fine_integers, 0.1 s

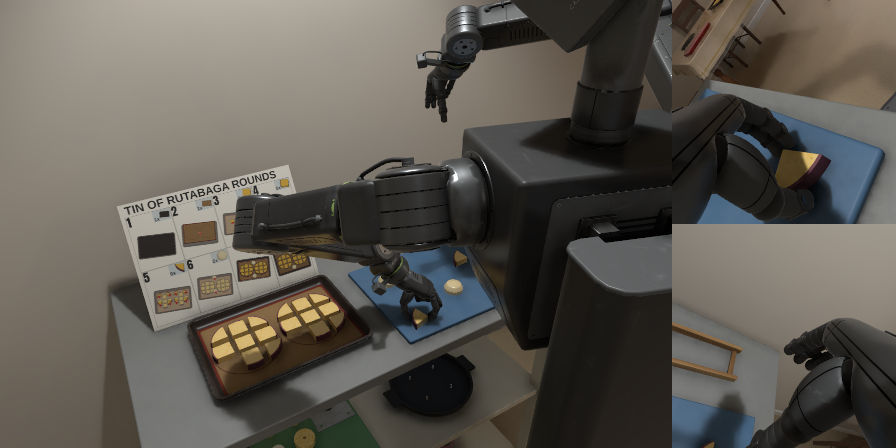R 568 22 430, 0 0 -100, 100 0 0, 81, tips 13 -10 103, 18 89 104, 3 90 105, -11 90 102, -24 88 86. L 375 103 29, 0 -1 -100, 18 98 -1, 38, tips 12 -14 105, 20 -65 105, 5 -65 106, -8 -34 56, -18 -32 50. Base. Camera -439 359 781, 85 -9 -51, -14 -99 -6
56780,2157,42976,-22218,-22209,41,8060,1255,-1036,10329,1774,8900,10427,331,8963,10528,-1054,8991,10218,-2366,8785,8576,37543,10326,2905,2808,31240,-90,3835,1226,-1380,10457,1995,-6463,10514,521,-6488,10574,-806,-3376,5572,-1760,-3238,4969,0,0,0

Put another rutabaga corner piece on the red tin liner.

56779,2161,42973,-22207,-22199,23,8060,1252,-1034,10329,1776,8898,10428,330,8961,10528,-1056,8989,10218,-2367,8783,8577,37529,10331,2898,2810,31233,-82,3177,1226,-1980,10457,1995,-5963,10514,521,-5888,10474,-813,-3356,5488,-1741,-3238,4982,-2,-14,1
